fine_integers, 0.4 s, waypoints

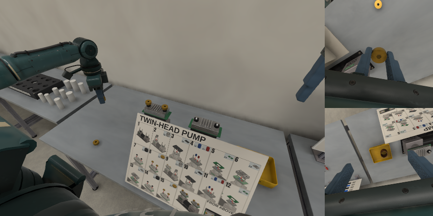R 394 -136 477, 0 0 -100, 0 100 0, 110. L 410 505 252, -1 0 -100, 67 74 0, 29. Base. Head 29 40. Camera 104 41 611, 67 37 -64, 48 -88 0
39366,-13628,47691,3,-31412,29,11000,40989,50502,25245,-11256,-29258,-29,2852,0,0,0,4984,7000

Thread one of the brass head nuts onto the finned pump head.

39358,-13644,47693,1,-31415,19,11000,44153,41252,27442,-799,-31316,-56,0,-2,-14,-2,4979,6997
